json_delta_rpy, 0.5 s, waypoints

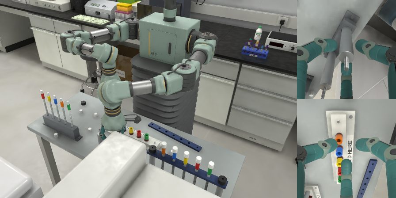R 446 -73 159, 0 0 -100, -87 50 0, 32, tips 0 -24 146, 20 12 147, -21 12 147. L 632 86 130, 0 0 -100, 50 87 0, 32, tips 0 24 147, 21 -12 147, -21 -12 147. Base. Camera 1181 557 831, -71 -42 -57, -51 86 1

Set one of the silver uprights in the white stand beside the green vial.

{"right": {"thumb": {"thumb_x": 0.0, "thumb_y": 0.7, "thumb_z": -0.1}, "index": {"index_x": 0.3, "index_y": 0.2, "index_z": 0.0}, "middle": {"middle_x": 0.0, "middle_y": 0.1, "middle_z": 0.1}}, "left": {"position": {"x": 0.1, "y": 0.0, "z": -0.1}, "grip": 0.14, "thumb": {"thumb_x": 0.0, "thumb_y": -6.7, "thumb_z": 0.0}, "index": {"index_x": -6.4, "index_y": 3.7, "index_z": 0.1}, "middle": {"middle_x": 6.2, "middle_y": 3.6, "middle_z": 0.1}}, "base": {"forward": 0.0, "left": -0.1, "turn_left": 0.0}}
